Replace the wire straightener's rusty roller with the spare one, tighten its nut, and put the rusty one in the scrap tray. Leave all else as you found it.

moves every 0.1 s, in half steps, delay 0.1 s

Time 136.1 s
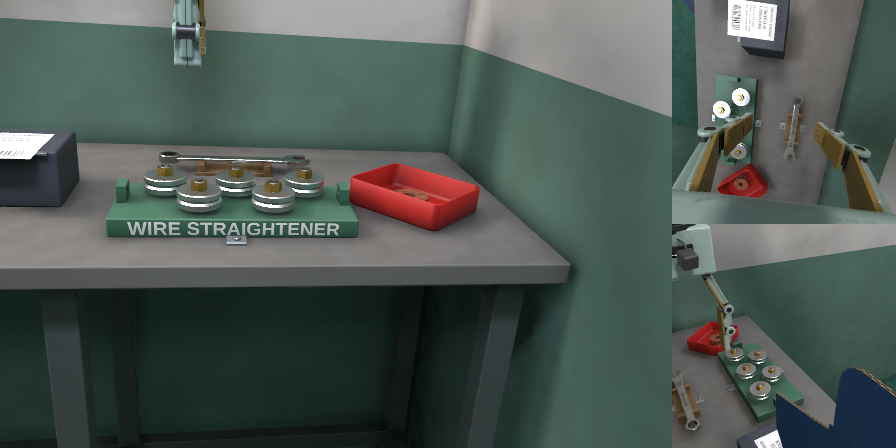C522 R451529478501600499485501599120e385386400

hold
hold
hold
hold
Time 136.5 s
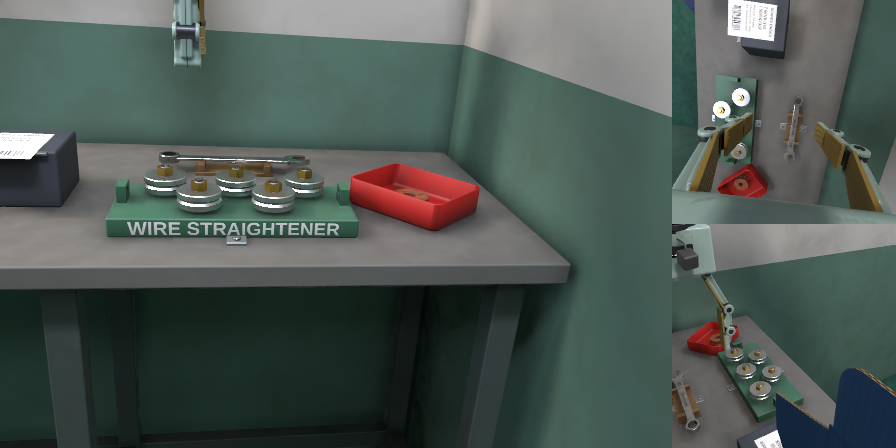C522 R451529478501600499485501599120e385386400

hold
hold
hold
hold
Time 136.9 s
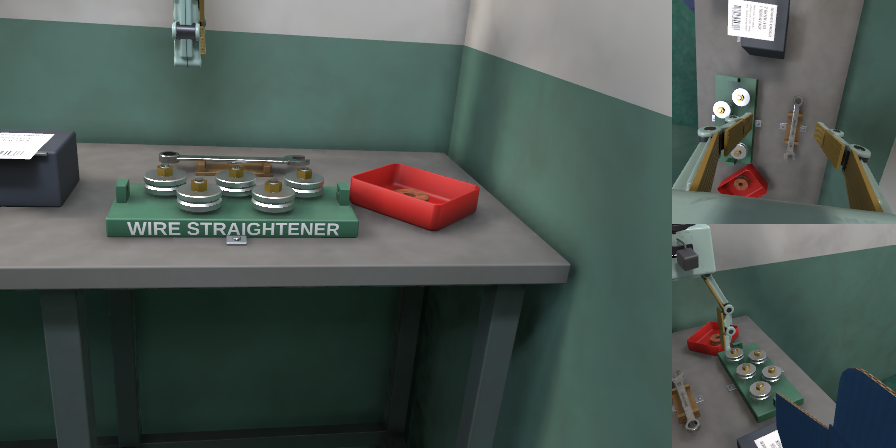C522 R451529478501600499485501599120e385386400

done
